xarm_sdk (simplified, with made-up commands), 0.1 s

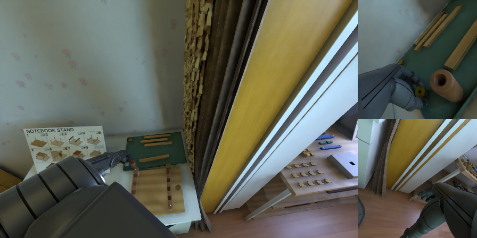R 222 -260 734, -9 -3 -100, 95 29 -10, 81, tips 13 -10 103, 18 89 104, 3 90 105, -11 90 102, -24 88 86. L 299 585 768, 0 0 -100, -86 -52 0, 20, tips 13 -22 105, 21 -55 106, 5 -55 105, -8 -34 55, -18 -33 50. Base. Head 35 45. Camera 117 48 1596, 58 41 -70, 58 -81 0
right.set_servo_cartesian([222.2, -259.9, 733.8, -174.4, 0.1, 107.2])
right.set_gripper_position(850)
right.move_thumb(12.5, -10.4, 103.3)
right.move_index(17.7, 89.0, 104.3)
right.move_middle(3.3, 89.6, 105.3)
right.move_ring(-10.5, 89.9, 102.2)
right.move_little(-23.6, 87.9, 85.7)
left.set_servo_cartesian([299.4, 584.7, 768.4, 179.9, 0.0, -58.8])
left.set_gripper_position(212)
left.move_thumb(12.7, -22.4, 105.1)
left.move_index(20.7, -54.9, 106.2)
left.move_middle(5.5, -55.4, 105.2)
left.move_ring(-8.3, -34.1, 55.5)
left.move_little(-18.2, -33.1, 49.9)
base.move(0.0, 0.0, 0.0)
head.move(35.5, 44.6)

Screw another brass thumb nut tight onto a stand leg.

right.set_servo_cartesian([222.3, -259.8, 733.8, -174.4, 0.1, 107.2])
left.set_servo_cartesian([299.5, 584.7, 768.2, 179.9, 0.0, -58.8])
left.set_gripper_position(50)
left.move_thumb(12.9, -22.0, 103.9)
left.move_index(19.7, -53.8, 105.2)
left.move_middle(5.5, -50.4, 105.2)
left.move_ring(-8.3, -34.1, 55.6)
left.move_little(-18.0, -33.1, 50.0)
head.move(35.3, 44.6)
